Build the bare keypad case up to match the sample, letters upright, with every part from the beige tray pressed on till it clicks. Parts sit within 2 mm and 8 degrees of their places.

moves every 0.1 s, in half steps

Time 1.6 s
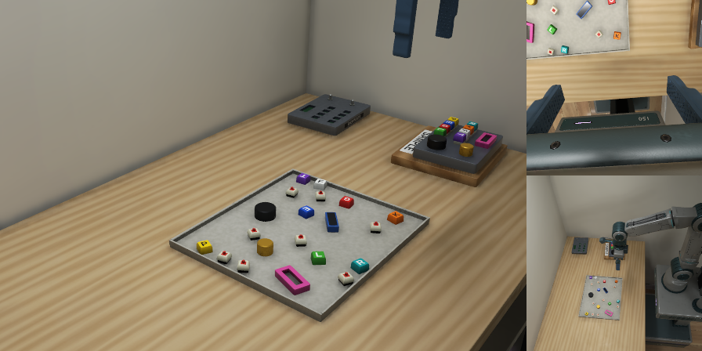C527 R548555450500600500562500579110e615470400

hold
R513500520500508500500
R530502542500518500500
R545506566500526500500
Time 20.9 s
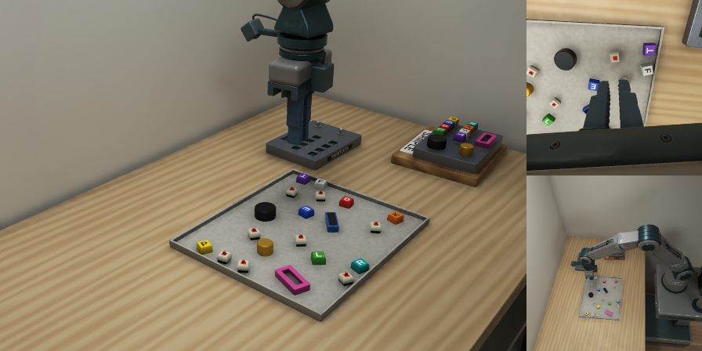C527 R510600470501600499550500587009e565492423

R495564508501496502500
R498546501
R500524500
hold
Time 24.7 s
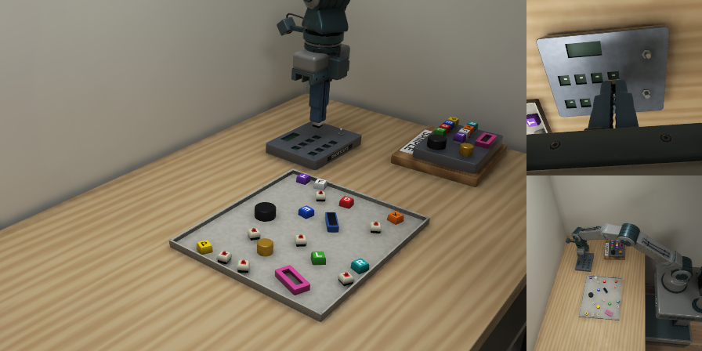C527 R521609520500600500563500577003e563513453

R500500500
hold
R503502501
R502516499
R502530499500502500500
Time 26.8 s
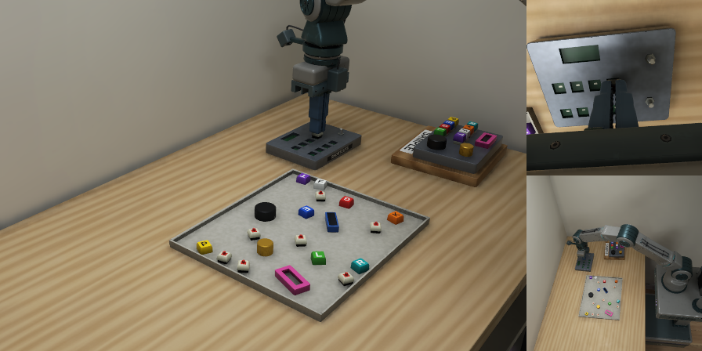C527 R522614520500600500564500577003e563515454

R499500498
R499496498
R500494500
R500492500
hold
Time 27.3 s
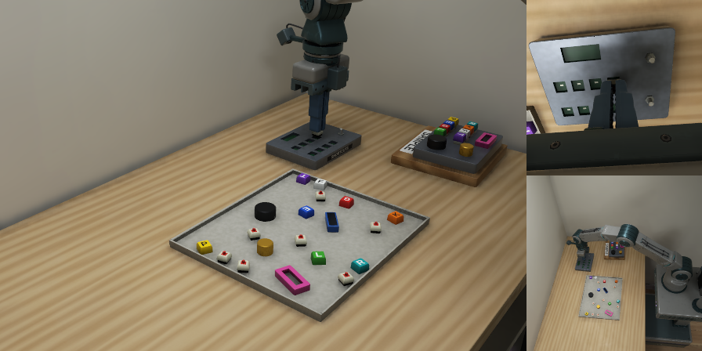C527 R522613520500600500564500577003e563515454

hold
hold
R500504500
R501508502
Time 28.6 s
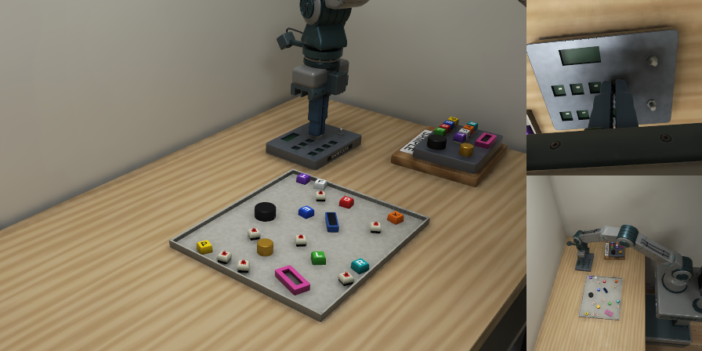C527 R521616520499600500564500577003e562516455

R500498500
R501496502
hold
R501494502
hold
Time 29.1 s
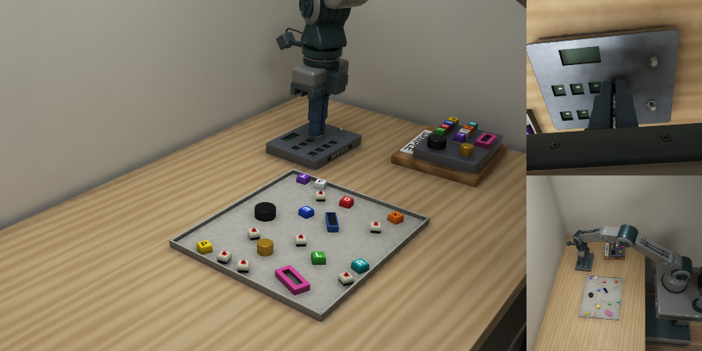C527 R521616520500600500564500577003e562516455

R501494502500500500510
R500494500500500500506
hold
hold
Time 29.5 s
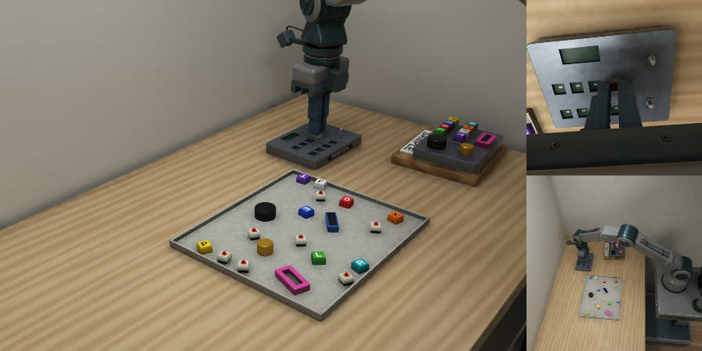C527 R522615520500600500564500577007e563516454

hold
hold
R499502498
hold
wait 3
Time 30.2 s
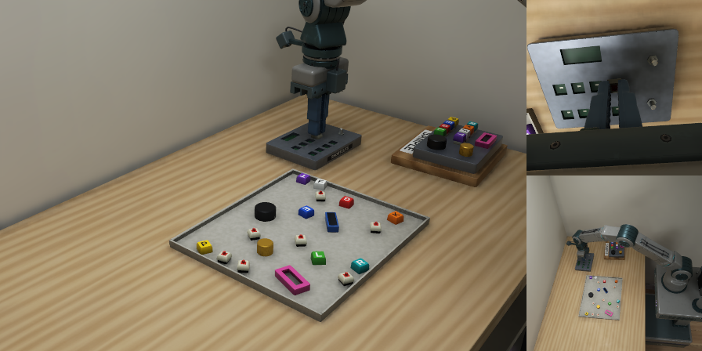C527 R521615520500600500564500577007e562516454

hold
R501500502
R504500502
hold
hold
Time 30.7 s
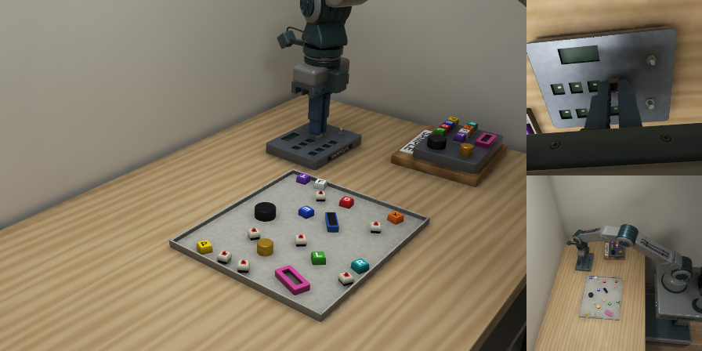C527 R522615520500600500564500577007e563516455

hold
R495484489500498500500
R489470476500496500500
R477470446500494500500
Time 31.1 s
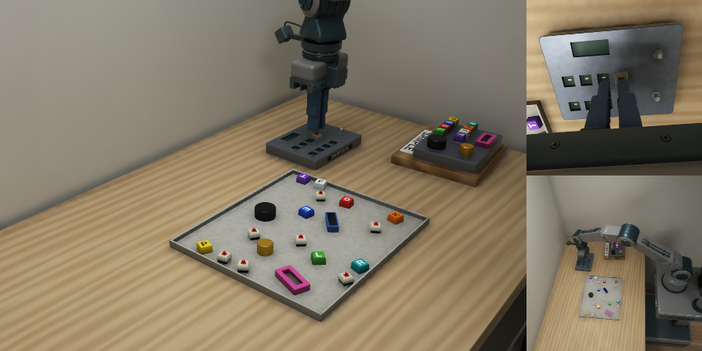C527 R520611517500600500563500578007e563513453

R468484418500492500500
R460494402500490500500
R460494399500490500500e483466437
R461496401500490500500
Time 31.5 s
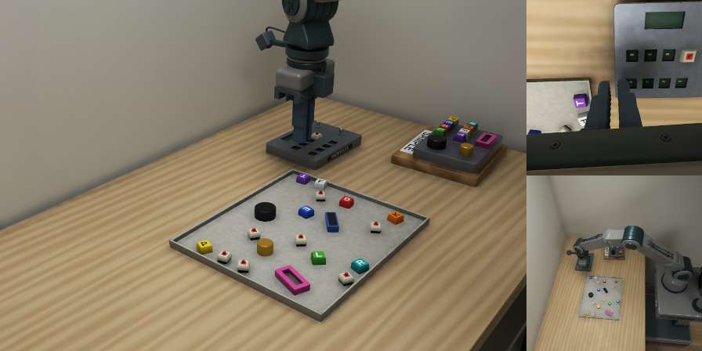C527 R513610497500600500557500582007e560505441

R460496399500488500500
R460496399499488498500
R460498402499490498500
R460498402500490500500
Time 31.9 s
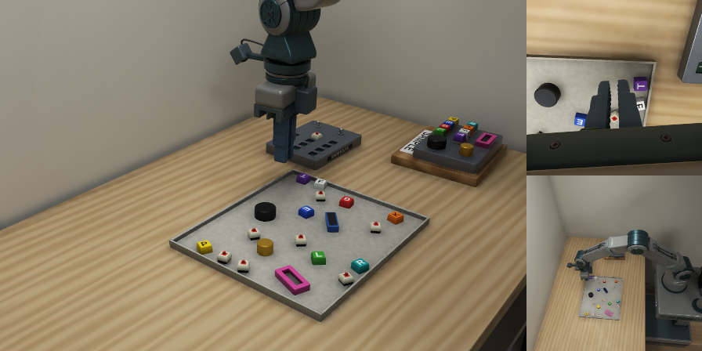C527 R504609476500600500550500586007e558500430

R461498401500490500500
R460498399500490500500
R460500399500490500500
R460500399500488500500
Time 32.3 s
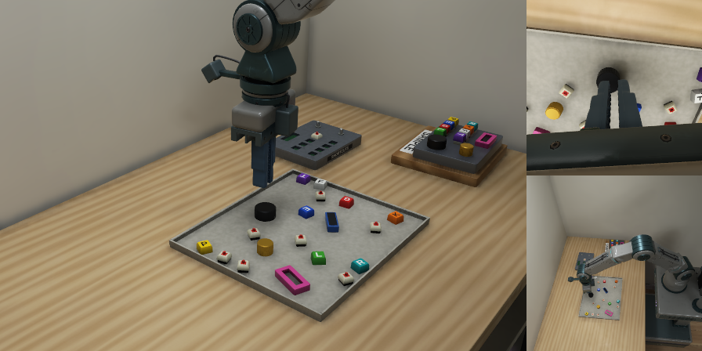C527 R496609455500600500544500590007e556498419

R460498402500488500500
R461498404500490500500
R462498405500490500500
R466498415498492501500
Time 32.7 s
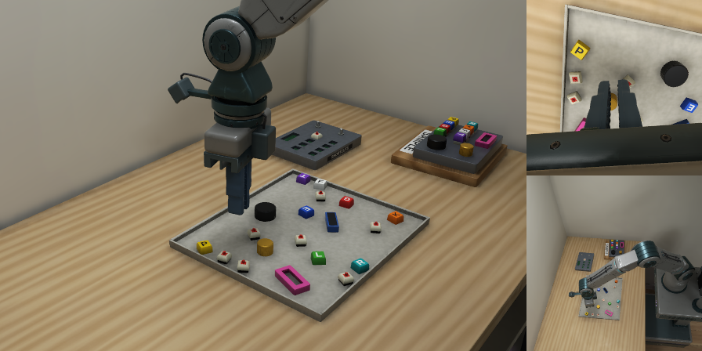C527 R489609434500600501536500593007e554497409

R473500429497492499500
R481504453
R487508470500496500500
R495506484
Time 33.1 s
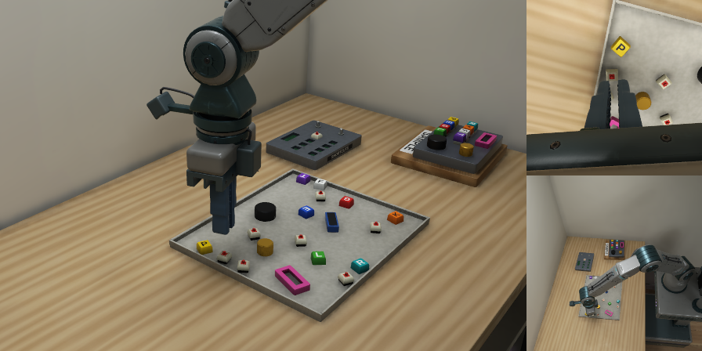C527 R485610425500600500533500594007e552499405

hold
hold
hold
R501518502500504500500
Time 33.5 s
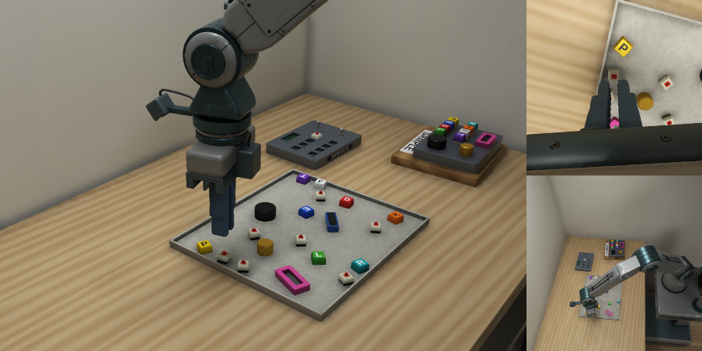C527 R485610425500600500533500594007e552499404

R503534501500508500500
R503542501500512500500
R502536499500510500500e483518492
R502526499500506500500
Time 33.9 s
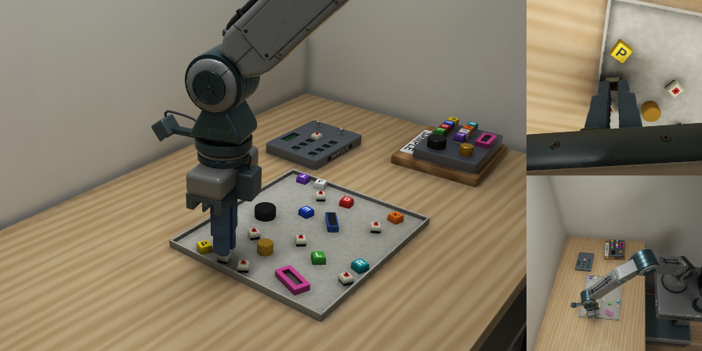C527 R485618425500600500540500592007e549502404

R500514500
R500506500
hold
hold
R500504500500500500492
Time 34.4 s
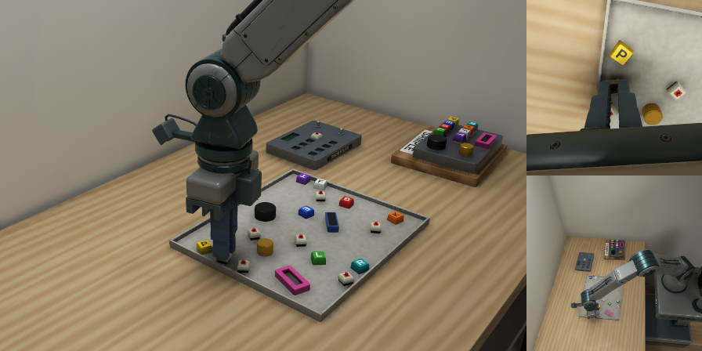C527 R485618425500600500540500592007e548503404

hold
hold
hold
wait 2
R501480502
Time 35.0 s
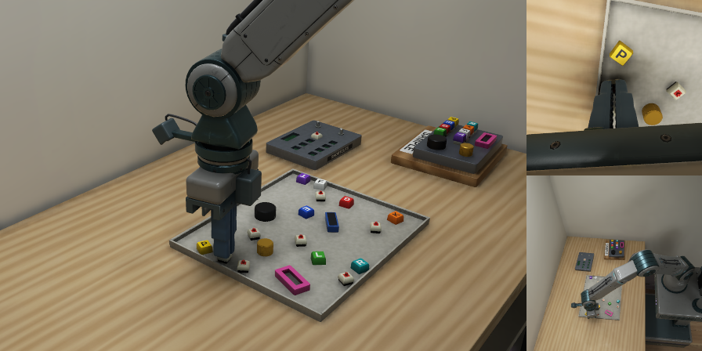C527 R485618425500600500540500592003e548503404

R504456509500502500500
R514438536500506500500
R526442565499508498500
R532460589499508498500
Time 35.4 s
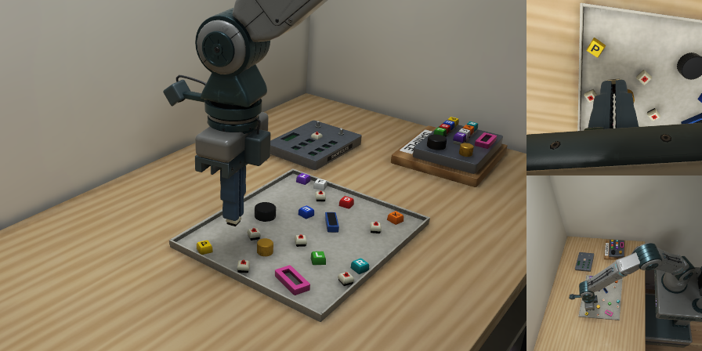C527 R489607434500600500544500590003e553498406

R536482598500508500500
R538496602500508500500
R538500602500508500500
R538500602500508500500
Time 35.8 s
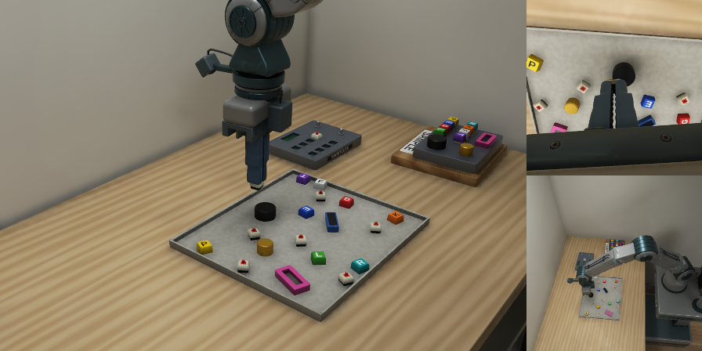C527 R496606455500600499549500587003e556497416

R540500601502508499500
R540500601502508499500
R538500602501508502500
R539500604501508502500
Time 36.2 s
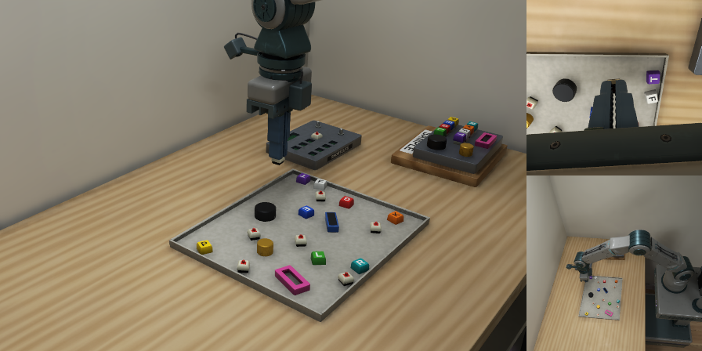C527 R504606477500600500554500584003e558499427

R539500604500508500500e504520550
R538500602500508500500e504524550
R537500600500508500500
R538500602501508502500
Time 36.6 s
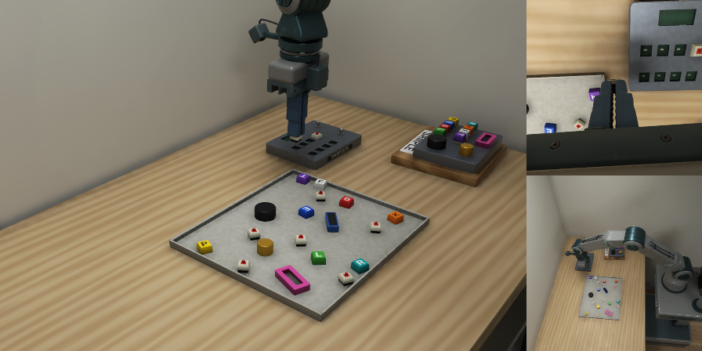C527 R512606498500600500559500581003e560504438

R537502597500508500500
R533508583500506500500
R526514569502504499500
R516522542503504501500
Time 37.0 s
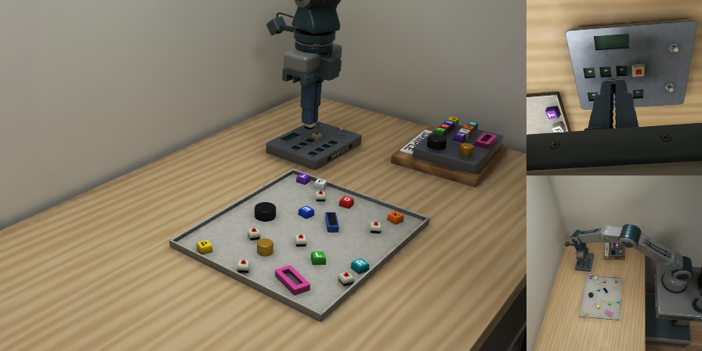C527 R518608515500600500562500578003e562510449

R508528519
R501520504
hold
hold
R502500499
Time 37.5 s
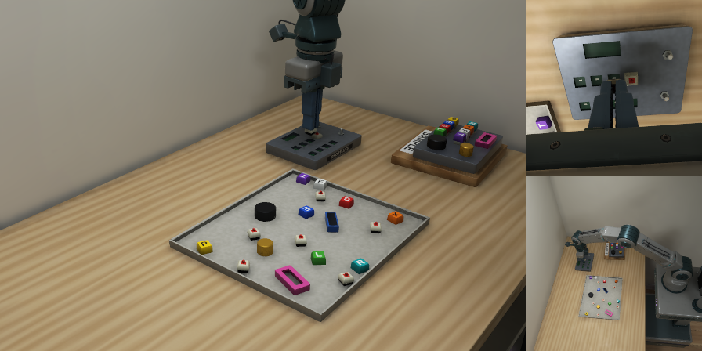C527 R518611516500600501563500578003e561513451

hold
R500508500499502498500
R500516500
R500518500500502500500
R502512499
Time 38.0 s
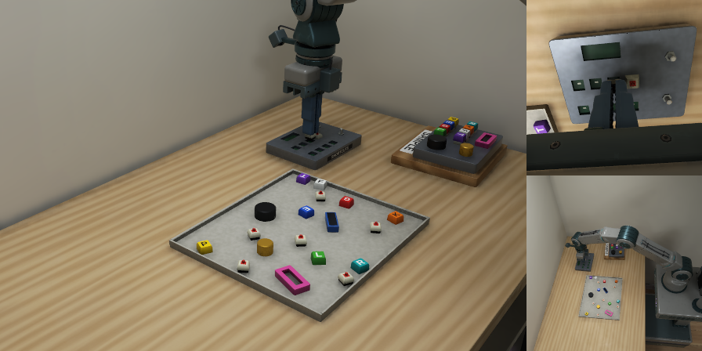C527 R518614516500600500564500577003e561514451

R502508499
R500510500
R500512500
R500516500
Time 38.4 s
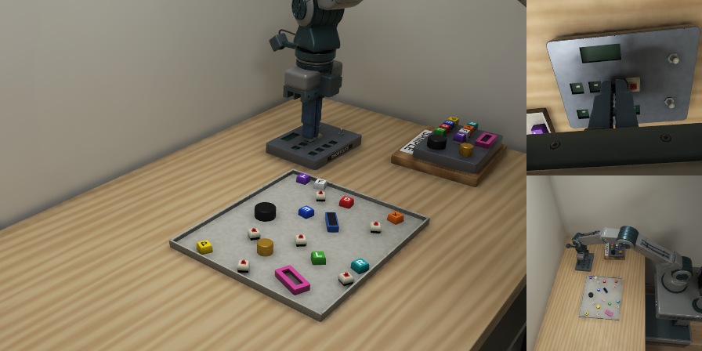C527 R518615516500600500564500577003e561515452

R502520499
R502526499
hold
R502522499497500499500
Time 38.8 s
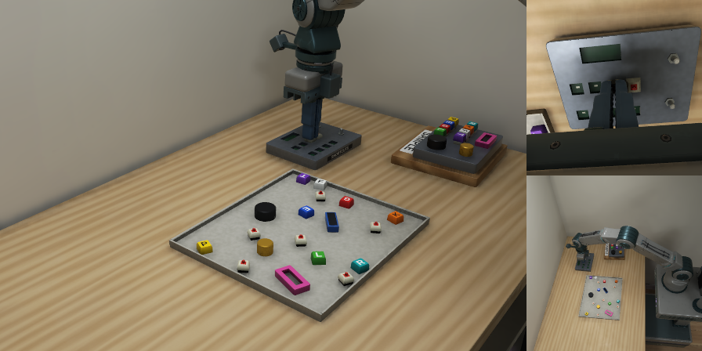C527 R518616516499600501564500577003e560515452

R502510499
R502498499
R502496499
hold
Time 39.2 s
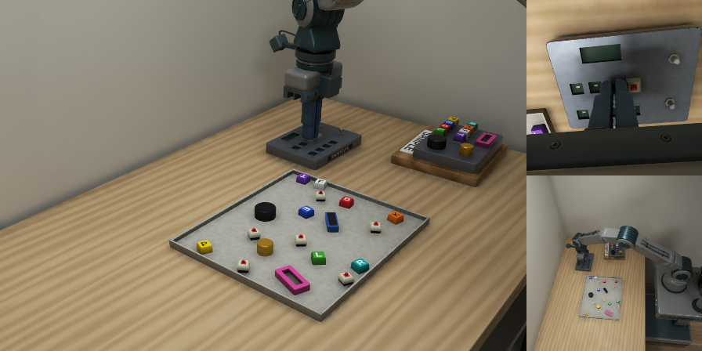C527 R518616516500600500564500577003e561515452

hold
R502494499500500500510
R502494499500500500506
R500496500
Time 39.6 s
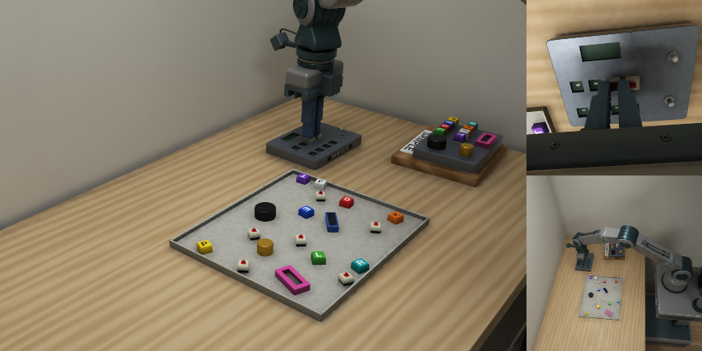C527 R519615516500600500564500577007e561514452

hold
hold
hold
R501484490500496500500
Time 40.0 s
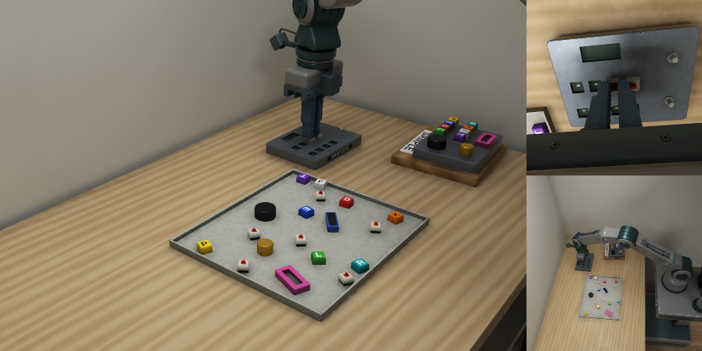C527 R518615516500600500564500577007e561514452

R499468477500490500500
R500468450500480500500
R503484428500470500500
R503492417500466500500
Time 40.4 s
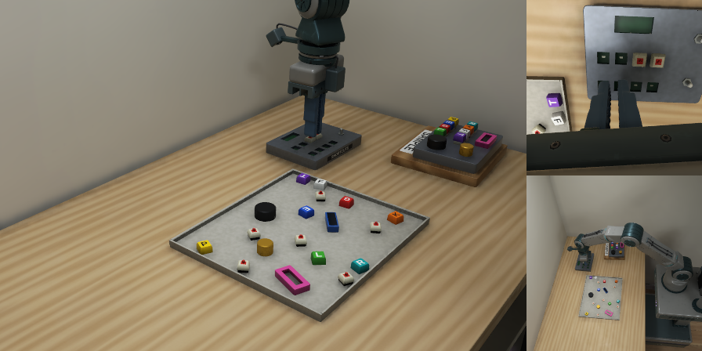C527 R519610504499600500550500586007e563506446

R504494414500464500500
R502496415499464498500
R503496417499466498500
R503496417500466500500e511466455
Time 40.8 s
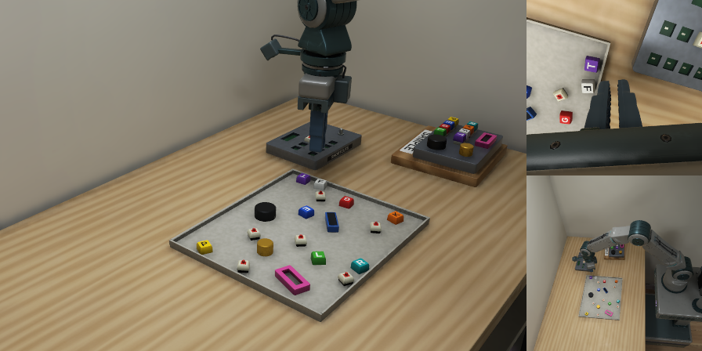C527 R519609487500600500527500596007e566497437

R505496416500466500500
R502498420500468500500
R502500430500470500500
R502504448499476498500
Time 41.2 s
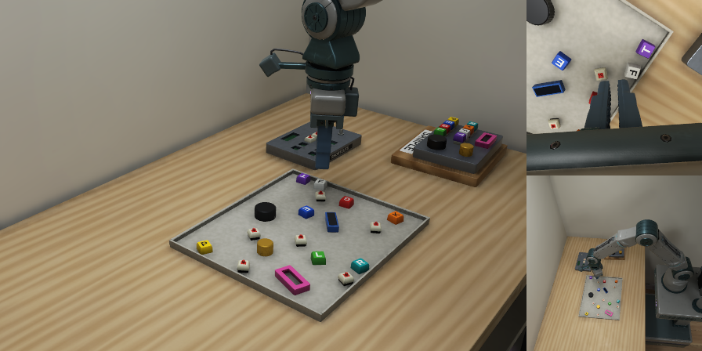C527 R520609471500600500504500600007e569491429

R501506466499484498500
R502506484
hold
R500500500
hold
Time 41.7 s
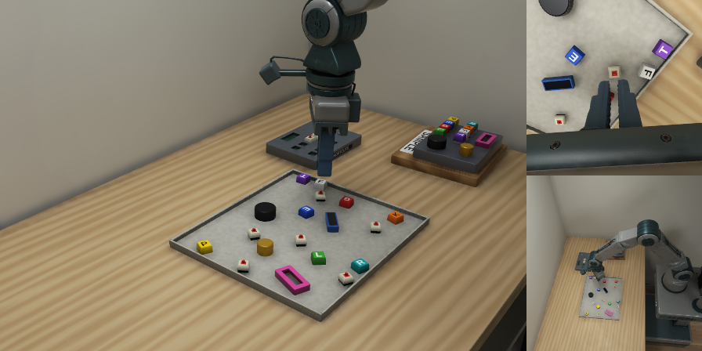C527 R521610468500600500500500600007e569491428

hold
hold
R498516501500498500500
R497534502
R497542502500498500500
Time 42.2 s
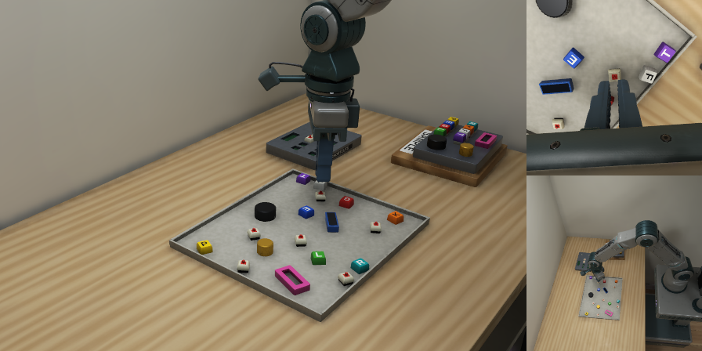C527 R520613468500600500499500600007e568492429

R498534501500498500500
R500524500
R500514500
hold
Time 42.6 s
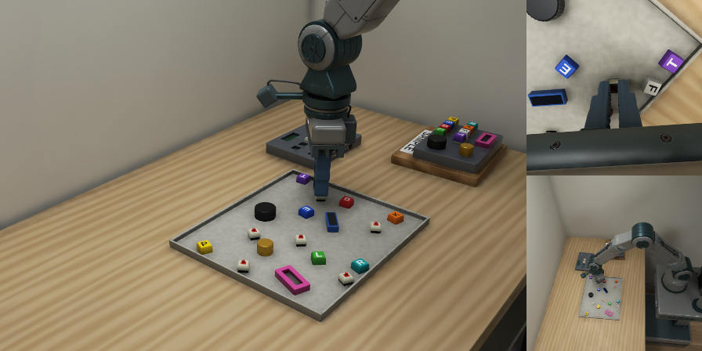C527 R520618468500600500498500600008e565495431

R500502500
R500502500500498500492
hold
R502504499500500500500
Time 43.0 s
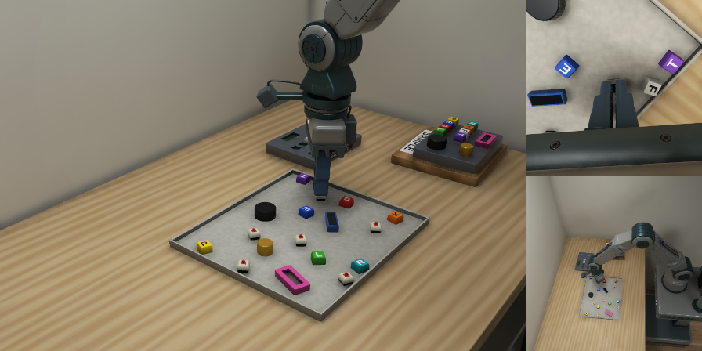C527 R520618468500600500497500600003e565495431

hold
hold
R500502500
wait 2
R499478503500504500500
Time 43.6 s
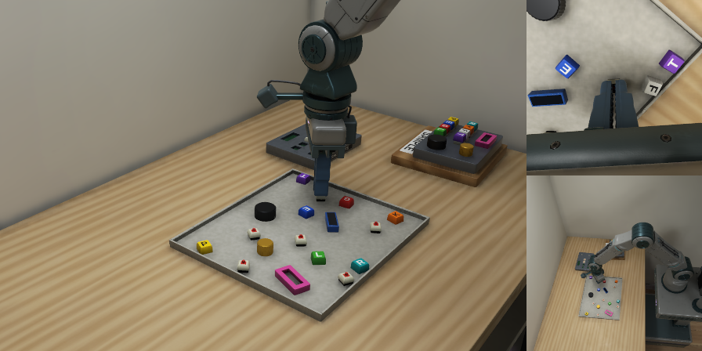C527 R520618468500600500497500600003e565495431

R499454510500510500500
R496442531500522500500
R496448555500530500500
R492464575500534500500
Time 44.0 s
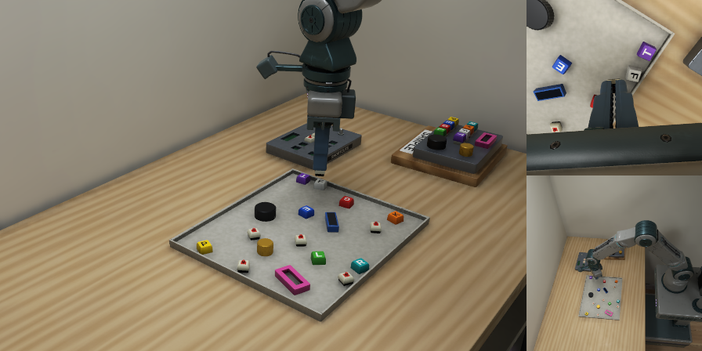C527 R519608474500600500511500599003e568492430

R491480585500536500500
R490494588500536500500
R491500589500536500500
R491500589500536500500
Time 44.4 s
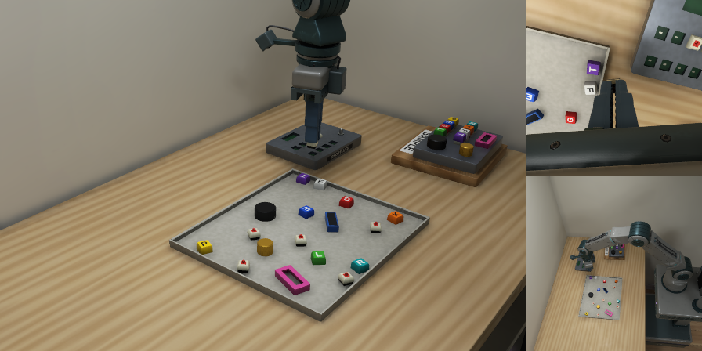C527 R517606492500600499536500593003e565499437

R491502589501536502500
R492508582501534502500
R493514569500530500500
R496524545500522500500
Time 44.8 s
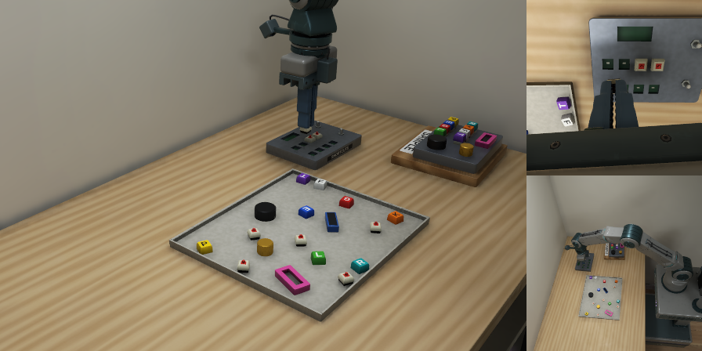C527 R515607509500600499558500581003e561509447

R497528521500514500500
R500520507
hold
hold
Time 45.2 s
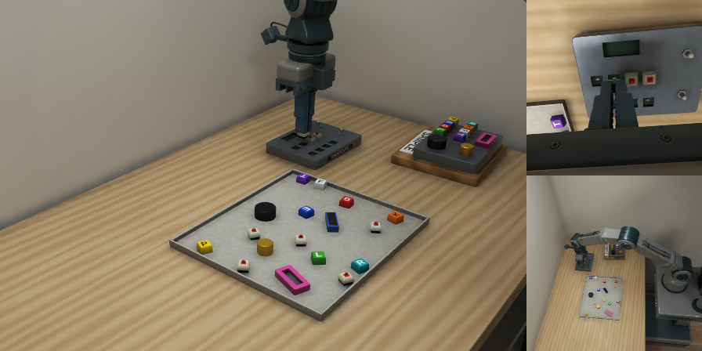C527 R515611512500600499563500578003e560513449

hold
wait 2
R499500498
hold
hold
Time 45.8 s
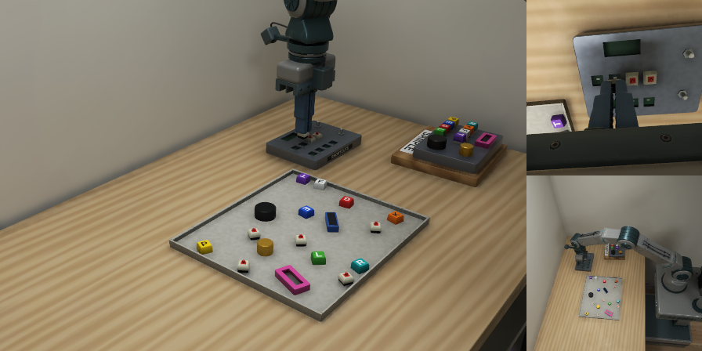C527 R515611512500600499563500578003e560513449

hold
R502508499
R503516501
R501516502
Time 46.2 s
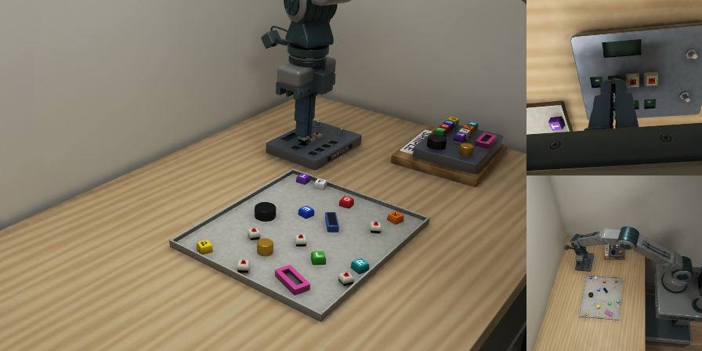C527 R515613512500600499563500578003e560513449

R500512500
R500508500
R500510500
R500512500
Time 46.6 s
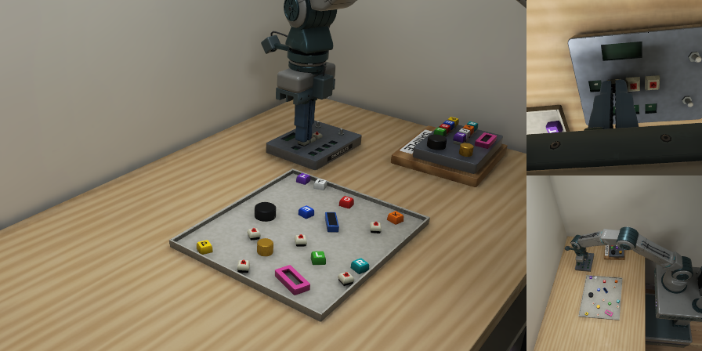C527 R515615512500600499563500578003e559514450

R500514500
R500520500
R500526500500500500500
R500526500
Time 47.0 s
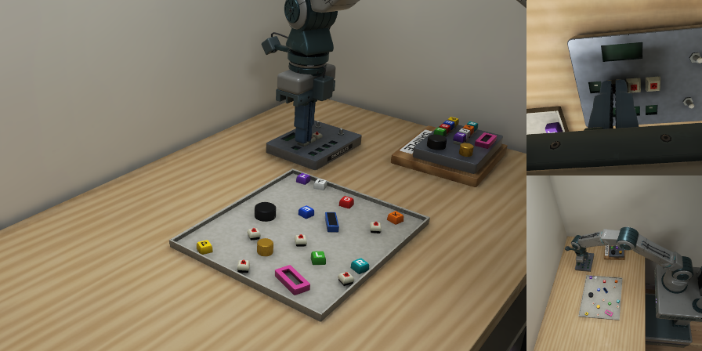C527 R515616512499600500563500578003e559515450

R500522500
R500510500
R500498500
R500494500
